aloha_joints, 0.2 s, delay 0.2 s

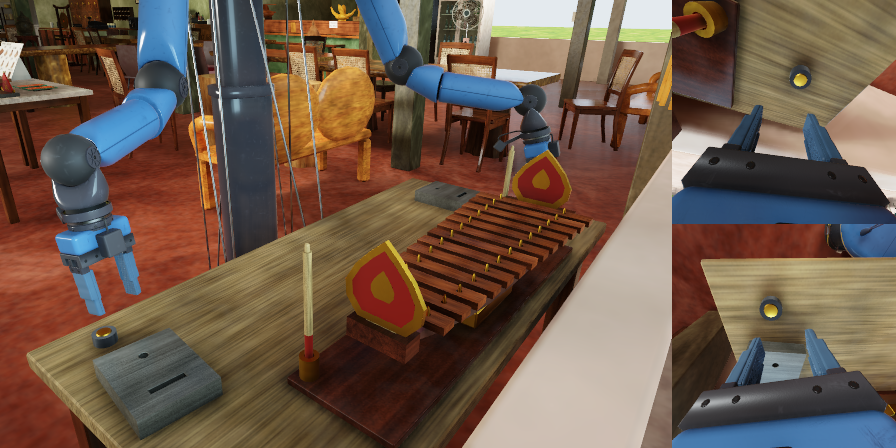R joints 40 13 73 8 -83 -68, 437 -476 86, 13 8 -99, -46 89 1, 58. L joints 37 20 65 4 -66 -11, 519 527 106, 29 14 -95, -45 89 0, 58. Torso joints 811. Base. Camera 1185 -551 503, -76 51 -40, 55 83 1
[0.643, 0.341, 1.130, 0.063, -1.152, -0.187, 0.62, 0.700, 0.221, 1.272, 0.143, -1.442, -1.192, 0.62, 0.811, 0.000, 0.000, 0.000]

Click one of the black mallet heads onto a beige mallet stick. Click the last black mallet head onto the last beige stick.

[0.655, 0.321, 1.000, 0.027, -0.971, -0.088, 0.62, 0.786, 0.278, 1.088, 0.149, -1.337, -1.401, 0.62, 0.811, 0.000, 0.000, 0.000]
